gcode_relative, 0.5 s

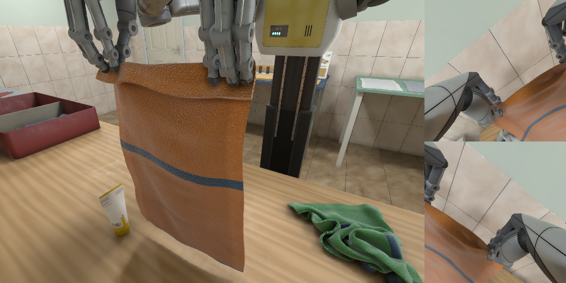R 823 -116 435, 13 0 -99, 99 -1 13, 2, tips 16 37 135, 26 53 135, 8 56 138, -12 52 132. L 825 79 435, 13 0 -99, -99 1 -13, 0, tips 17 -40 134, 26 -54 136, 3 -53 135, -11 -51 131. Base. Camera 1045 192 473, -77 -45 -45, -50 86 -1

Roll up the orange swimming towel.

T1 G91 G1 X-18.7 Y0.3 Z-47.3 A0.0 B-0.2 C0.0 S0.0
T2 G91 G1 X-18.8 Y0.2 Z-47.4 A0.1 B-0.2 C0.0 S0.0
